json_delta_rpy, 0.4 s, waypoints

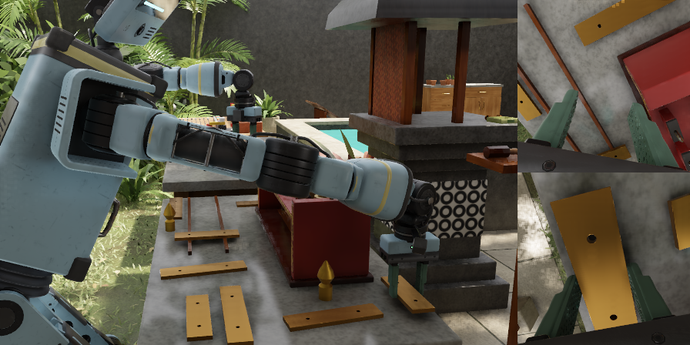R 603 -480 28, 0 1 -100, -94 34 0, 48. L 619 296 240, 0 0 -100, 50 -86 0, 53. Base. Camera -147 -1200 506, 47 86 -22, 88 -48 -1

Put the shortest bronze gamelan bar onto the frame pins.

{"right": {"position": {"x": 27.4, "y": 21.3, "z": 142.8}, "rotation": {"roll": -0.1, "pitch": 0.1, "yaw": 14.2}, "grip": 0.34}, "left": {"position": {"x": -0.7, "y": 0.8, "z": 0.2}, "rotation": {"roll": -0.1, "pitch": -0.1, "yaw": 0.0}}, "base": {"forward": -0.1, "left": -0.1, "turn_left": 0.0}}
